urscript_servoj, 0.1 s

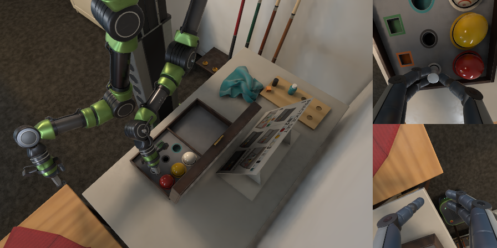R joints 102 9 102 41 -101 110, 62 -671 133, 0 0 -100, -94 34 0, 42, tips 0 -30 145, 12 29 146, -12 29 146. L joints -76 39 46 -36 -68 -110, 290 -387 72, -3 -1 -100, 97 -25 -2, 13, tips 0 15 145, 12 -15 146, -12 -16 146. Torso joints 690. Base. Camera 683 -572 1120, -35 36 -86, 74 67 -3
servoj([1.7722, 0.1628, 1.7784, 0.7086, -1.7566, 1.9207]) # right
rq_move(171) # right
set_thumb([0.000, -0.030, 0.145]) # right
set_index([0.012, 0.029, 0.146]) # right
set_middle([-0.012, 0.029, 0.146]) # right
servoj([-1.3253, 0.6790, 0.8079, -0.6239, -1.1806, -1.9133]) # left
rq_move(229) # left
set_thumb([0.000, 0.015, 0.145]) # left
set_index([0.012, -0.015, 0.146]) # left
set_middle([-0.012, -0.016, 0.146]) # left
set_torso([0.690])
set_base([0.000, 0.000, 0.0000])

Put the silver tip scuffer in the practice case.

rq_move(170) # right
set_index([0.012, 0.029, 0.147]) # right
set_middle([-0.012, 0.029, 0.147]) # right
servoj([-1.3246, 0.6876, 0.7716, -0.6295, -1.1580, -1.8958]) # left
rq_move(255) # left
set_thumb([0.000, 0.008, 0.142]) # left
set_index([0.012, -0.009, 0.144]) # left
set_middle([-0.012, -0.010, 0.144]) # left
set_base([0.000, 0.000, 0.0002])
